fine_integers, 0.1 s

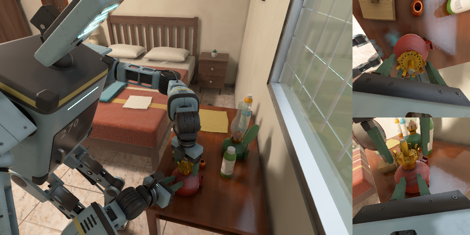R 504 -45 63, 47 80 -38, 86 -51 1, 30. L 533 0 105, 0 -2 -100, 86 -51 1, 79. Base. Camera 619 -508 683, -20 80 -56, 97 24 0
50444,-4528,6335,-19372,-11156,-13026,2985,53279,30,10463,27161,15471,-95,7861,0,0,0

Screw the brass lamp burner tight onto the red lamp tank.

50448,-4518,5620,-19535,-11206,-12832,2979,53287,24,10463,24047,20119,-153,7861,-4,2,0
